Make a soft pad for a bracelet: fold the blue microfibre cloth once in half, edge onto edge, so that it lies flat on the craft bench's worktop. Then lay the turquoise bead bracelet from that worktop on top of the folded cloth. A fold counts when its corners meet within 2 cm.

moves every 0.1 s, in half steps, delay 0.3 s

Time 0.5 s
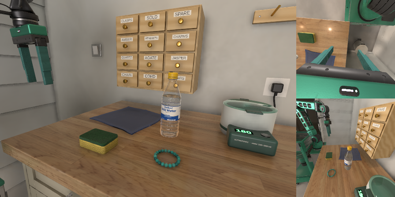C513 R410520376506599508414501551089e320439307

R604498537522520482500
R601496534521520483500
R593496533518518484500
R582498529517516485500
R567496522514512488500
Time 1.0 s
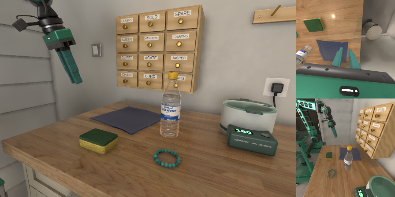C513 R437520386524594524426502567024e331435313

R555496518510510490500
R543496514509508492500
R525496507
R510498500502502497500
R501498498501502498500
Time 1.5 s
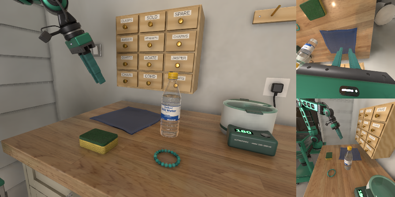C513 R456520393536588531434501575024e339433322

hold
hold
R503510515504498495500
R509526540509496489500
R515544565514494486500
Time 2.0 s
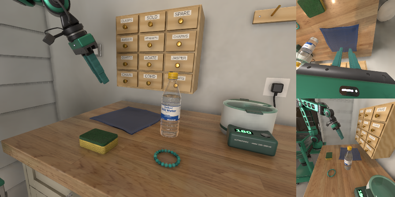C513 R458520394538587532436500577024e341433323

R516550579518492481500
R518554586520490478500
R520554585523490477500
R524554583522492479500
R529556582521492481500
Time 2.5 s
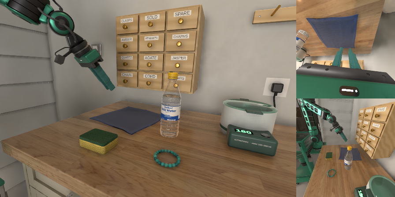C513 R461530409546578543432500573024e345432328

R533554577514494486500
R536552567
R532544559502498497500
R533538549
R527528537
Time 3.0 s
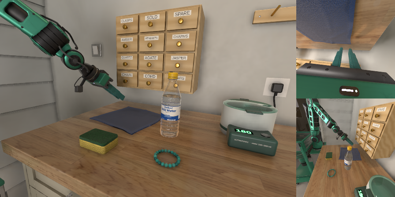C513 R469544431554563557427500569024e360433346

R522522527
R512510514
R505502504
hold
hold
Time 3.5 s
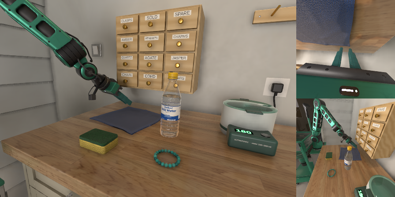C513 R476553442554562557427500568024e372437362

hold
R500498497
R499496494
hold
hold
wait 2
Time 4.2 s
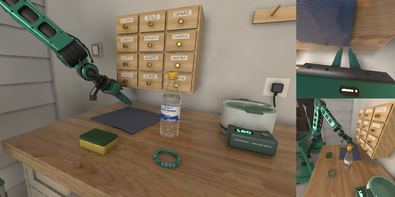C513 R477553442554562557427500568024e373438363

R507508508
R513520518
R512528517
R505524507
R503512500
R500508497
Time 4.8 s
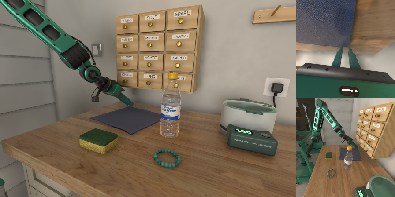C513 R478557444554562557427500568024e375439365

hold
hold
R500506497499500502497
R500504497
hold
hold
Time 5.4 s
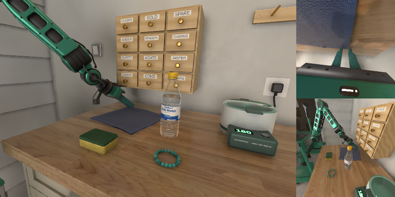C513 R479558445554561558427500568024e377440368

hold
R498504499499500502497
hold
R498504499500500503497
hold
R498504499500500500497
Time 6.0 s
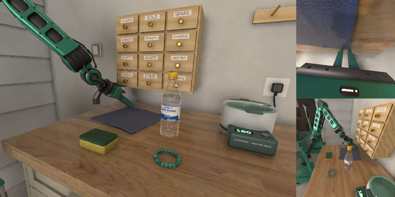C513 R479558445554561557427501568018e377440368

hold
R498504499499500502497
hold
R498504499499500502497
R498500496
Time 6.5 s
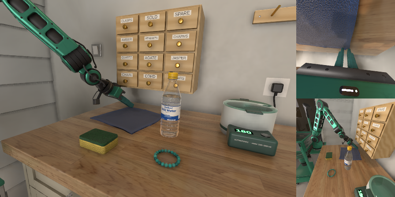C513 R479558445555561558427501569011e377440368

R504486475499500502497
R511470450
R518452432
R520442427
R520440424
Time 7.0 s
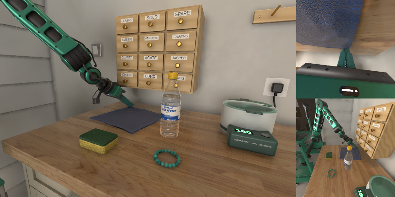C513 R480556442554562557427501569003e376440367

R518438422502502501506
R516440426500504503500
R515442423498506503500
R513448416495508503500
R513460413495512503500
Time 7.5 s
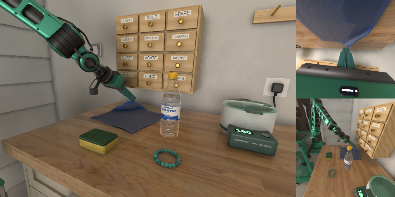C513 R485542423554562557428500569003e371435354

R512478408494518508500
R509496405491526511500
R498510406490530513500
R486516412489532514500
R474518430490532515500
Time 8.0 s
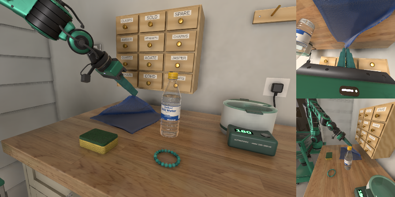C513 R488533401557567548436500577003e363433343

R464514449492534517500
R455508464493534518500
R452504474493534518500
R447500483493534518500
R445498492493534518500
